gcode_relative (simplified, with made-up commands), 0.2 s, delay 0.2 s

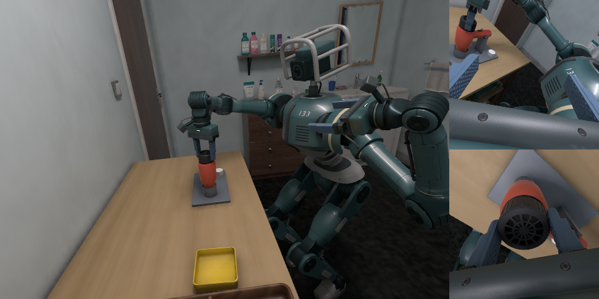R 527 2 185, 0 0 -100, 57 -82 0, 57. L 266 314 356, 21 -96 -18, -92 -26 30, 110. Base. Camera 733 777 530, -32 -87 -38, -92 38 -9

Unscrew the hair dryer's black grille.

T1 G91 G1 X0.9 Y0.1 Z0.1 A-0.4 B-0.1 C0.5 S47.7
